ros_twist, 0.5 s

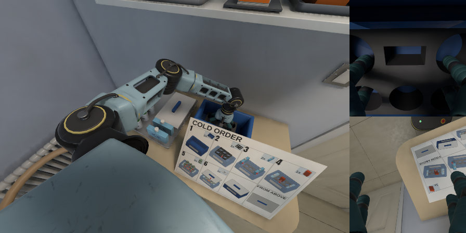R 353 -260 388, 0 0 -100, 0 100 0, 112, tips 19 -66 131, 19 66 131, -19 66 131, -19 -66 131. L 542 138 48, 0 -1 -100, -28 96 -1, 94, tips 18 55 132, 19 -55 131, -19 -55 131, -19 56 131. Base. Head 46 53. Camera 106 52 622, 42 43 -80, 72 -70 0

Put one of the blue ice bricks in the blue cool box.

right_twist: {linear: {x: 0.000, y: 0.000, z: 0.000}, angular: {x: 0.00, y: 0.00, z: 0.00}}
right_gripper: {position: 0.112}
right_thumb: {thumb_x: 0.000, thumb_y: 0.000, thumb_z: 0.000}
right_index: {index_x: 0.000, index_y: 0.000, index_z: 0.000}
right_middle: {middle_x: 0.000, middle_y: 0.000, middle_z: 0.000}
right_ring: {ring_x: 0.000, ring_y: 0.000, ring_z: 0.000}
left_twist: {linear: {x: -0.042, y: 0.044, z: 0.172}, angular: {x: 0.00, y: 0.00, z: 0.00}}
left_gripper: {position: 0.068}
left_thumb: {thumb_x: 0.000, thumb_y: -0.003, thumb_z: 0.000}
left_index: {index_x: 0.000, index_y: 0.034, index_z: 0.000}
left_middle: {middle_x: 0.000, middle_y: 0.034, middle_z: 0.000}
left_ring: {ring_x: 0.000, ring_y: -0.036, ring_z: 0.000}
cmd_vel: {linear: {x: 0.000, y: 0.000}, angular: {z: 0.000}}
head: {pan: 0.00, tilt: 0.00}
